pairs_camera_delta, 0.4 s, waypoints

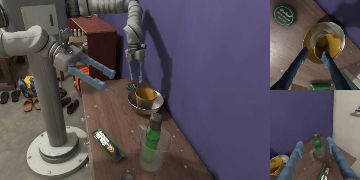R -97 -36 613, 87 49 3, -27 53 -81, 66. L 14 -60 1005, 9 90 43, 73 23 -64, 42. Camera 673, 9 -82 -56

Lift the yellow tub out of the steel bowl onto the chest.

R: position x=+0 y=+0 z=+0 | L: position x=+9 y=+73 z=+34 rotation rx=-0.3 ry=-0.5 rz=-0.8
